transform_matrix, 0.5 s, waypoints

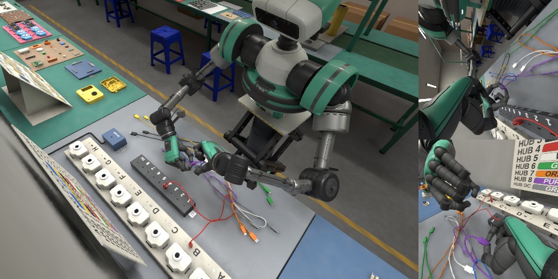R 446 2 84, -46 54 -71, 78 62 -4, 3, tips 17 33 108, 19 55 111, 7 45 63, -10 42 56, -22 42 51. L 467 55 175, 45 -52 -73, 74 67 -2, 14, tips 17 -27 107, 17 -67 108, 6 -43 74, -10 -40 66, -21 -39 59. Base. Camera 748 404 796, -46 -49 -74, -77 64 6
right matrix: -0.418 0.783 -0.460 0.446 0.571 0.621 0.537 0.002 0.706 -0.039 -0.707 0.084; gripper: 0.003; thumb: 0.017 0.033 0.108; index: 0.019 0.055 0.111; middle: 0.007 0.045 0.063; ring: -0.010 0.042 0.056; little: -0.022 0.042 0.051
left matrix: -0.498 0.742 0.449 0.467 0.534 0.670 -0.516 0.055 -0.684 -0.017 -0.730 0.175; gripper: 0.014; thumb: 0.017 -0.027 0.107; index: 0.017 -0.067 0.108; middle: 0.006 -0.043 0.074; ring: -0.010 -0.040 0.066; little: -0.021 -0.039 0.059
base: 0.000 0.000 0.000

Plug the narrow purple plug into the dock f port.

right matrix: -0.392 0.729 -0.561 0.439 0.417 0.684 0.598 0.036 0.820 0.000 -0.572 0.095; gripper: 0.000; thumb: 0.019 0.052 0.096; index: 0.023 0.034 0.094; middle: 0.007 0.044 0.064; ring: -0.010 0.042 0.057; little: -0.021 0.041 0.052
left matrix: -0.502 0.743 0.443 0.445 0.536 0.669 -0.515 0.035 -0.679 -0.021 -0.734 0.150; gripper: 0.013; thumb: 0.017 -0.026 0.106; index: 0.017 -0.067 0.107
